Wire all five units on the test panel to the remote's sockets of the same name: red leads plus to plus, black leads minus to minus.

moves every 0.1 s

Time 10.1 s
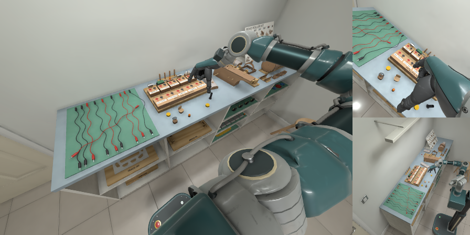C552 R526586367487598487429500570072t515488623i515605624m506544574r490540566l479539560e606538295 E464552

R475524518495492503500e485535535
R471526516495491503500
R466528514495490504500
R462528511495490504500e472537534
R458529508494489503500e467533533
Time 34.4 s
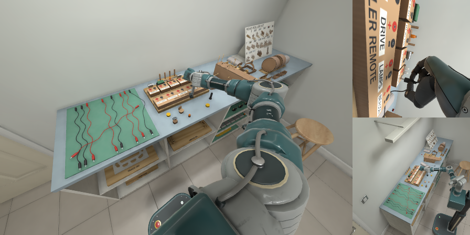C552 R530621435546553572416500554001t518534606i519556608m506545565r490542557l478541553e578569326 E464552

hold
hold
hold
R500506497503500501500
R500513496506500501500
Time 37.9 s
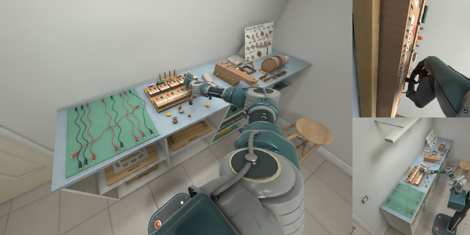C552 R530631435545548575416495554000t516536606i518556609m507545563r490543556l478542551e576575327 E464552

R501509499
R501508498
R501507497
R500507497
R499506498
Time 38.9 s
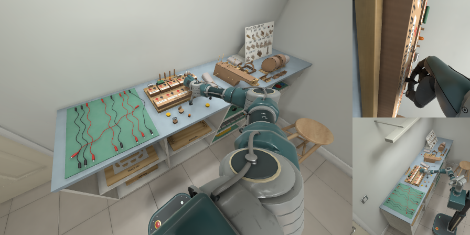C552 R530632435545549575416495553000t517536606i519556609m507545563r490543556l478542551e576575326 E464552

Rt505516491i504483488m500501498r500501499l500501499
Rt504511494i503487491
Rt503513492i503486490
R499498498t504516491i504484489m500500501l501500500
Rt503518489i504482487
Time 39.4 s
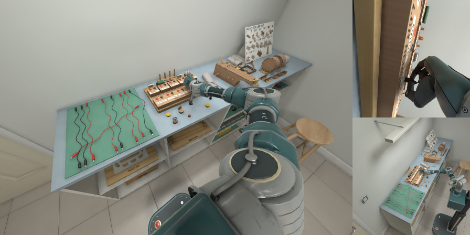C552 R530631434545549575416495553000t518535606i518556608m507546562r490544555l478543550e576575325 E464552

Rt504516490i504483488
Rt503518489i504482487
Rt504520487i505480485r500500501l500499501
hold
Rt502510495i502490494r499500500l501500500
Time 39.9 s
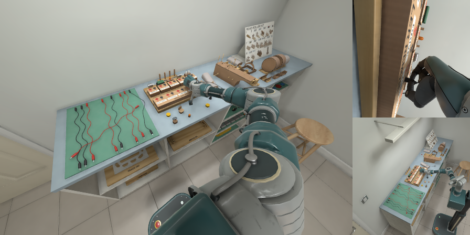C552 R530631434545549575416495553000t518535606i519556608m507546562r490543556l478542551e576575325 E464552

R499499498t500499500i500501500r500500499l500501499
hold
R499498498t500498500i500502500
R499492498t500497500i500502499
R499484497t500496500i499504499r500500501l501500501
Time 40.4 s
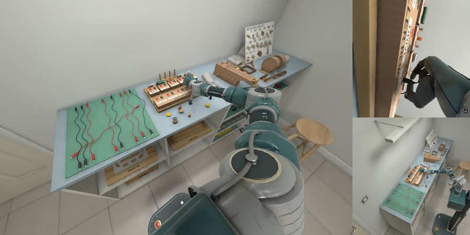C552 R530629434545549575416495553005t518532607i518558608m507546562r490543555l477543550e577575325 E464552

R499476496t500493500i499508500m500499505r500500503l501498504
R498471495500499500500t500496500i499507500m500498507r500496505l501496504
R498468492496496498500t500499500m500498507r500498504l500499503
R499468490491492495500m500500506r500497504l501499505
R499473487488489493500m500500505r500500506
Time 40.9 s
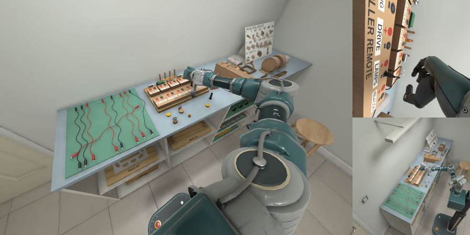C552 R529614431541553574412503546012t518528607i517566608m507544572r490540562l479539556e582566324 E464552

R498481485487489493500l501499504
R497488482487488493500l500500502
R497492480487488493500
R498493479487488494500
R497495478487488494500
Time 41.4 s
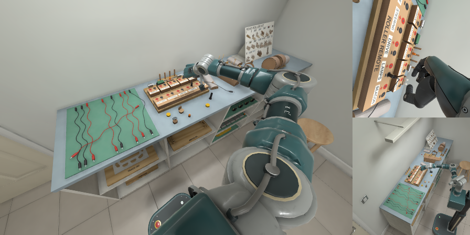C552 R527609421533565568405523523012t518528607i517566608m507543574r490540566l479539559e586558322 E464552

R496496477487488493500
R496497477486488493500
R496497477486488493500
R497498477487489493500
R497499476487489493500
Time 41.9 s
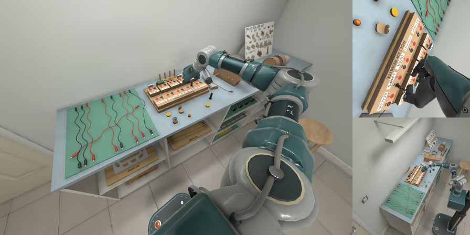C552 R525609409528577558408538494012t518528607i517566608m507543574r490540566l479539559e585557322 E464552

R496498477487488493500
R496498477487488493500
R496499477486489493500
R496499477486489493500
R496499477487489493500e489497509
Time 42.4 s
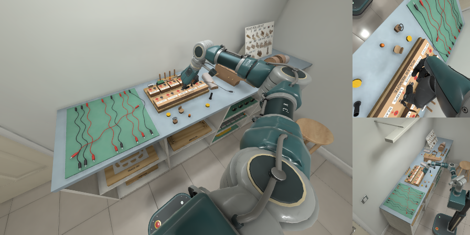C552 R523609396527586543417544464012t518528607i517566608m507543574r490540566l479539559e582556325 E464552

R496499477487489493500e488496509
R496498477487489493500
R496499477487488493500
R496500477487488492500
R496499477487489492500
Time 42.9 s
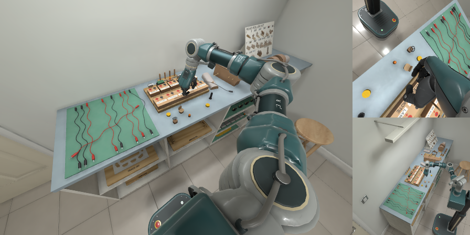C552 R521609384531591528434542437012t518528607i517566608m507543574r490540566l479539559e576555329 E464552

R496499477487489493500
R496500477487489493500
R495501478486488493500
R495501479486488493500
R496502479487489493500
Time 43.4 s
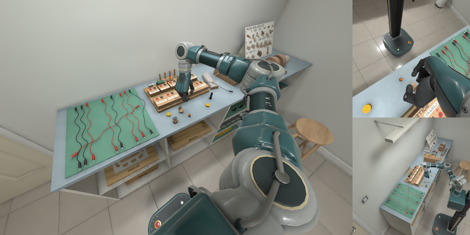C552 R519609372538592513455530416012t518528607i517566608m507543574r490540566l479539559e568556333 E464552

R496504479487489493500
R496506481487488493500
R496509483487488493500e481500507
R497512485487489493500e477496509
R497515488487489493500e475496508
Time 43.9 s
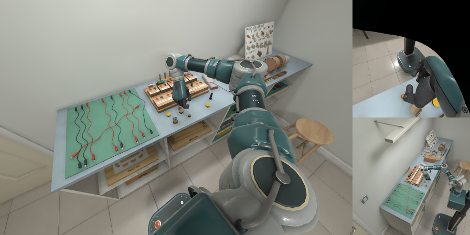C552 R518615363548588500478512403012t518528607i517566608m507543574r490540566l479539559e559557337 E464552

R497520491488488493500e473500507
R498521493490490495500e474502507
R499520495493494496500e478501505
R500513497e487502503
R500505498e495501501
